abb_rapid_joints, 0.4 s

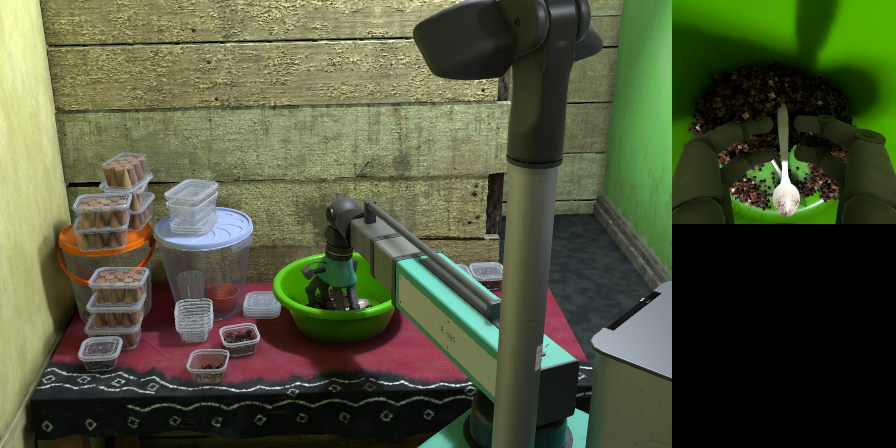R joints 24 89 95 9 -89 -16, 678 -235 19, 8 13 -99, 99 -15 6, 20, tips 18 -18 130, 18 18 131, -18 18 130, -18 -18 131. Torso joints 582. Camera -515 960 959, 64 -66 -39, -72 -69 -2
MoveAbsJ [23.7,89.3,95.2,8.7,-88.8,-15.6], vmax, fine, tool0;
g_MoveTo 20.1;
Set_thumb [18.4,-18.2,130.2];
Set_index [18.4,17.9,130.7];
Set_middle [-18.4,18.1,130.4];
Set_ring [-18.4,-18.0,130.6];
Set_torso [581.7];

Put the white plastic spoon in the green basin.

MoveAbsJ [23.7,89.2,95.2,8.8,-88.8,-15.6], vmax, fine, tool0;
Set_thumb [18.4,-18.7,131.2];
Set_index [18.4,18.6,130.2];
Set_middle [-18.4,19.0,130.2];
Set_ring [-18.4,-18.7,130.7];
Set_torso [615.7];
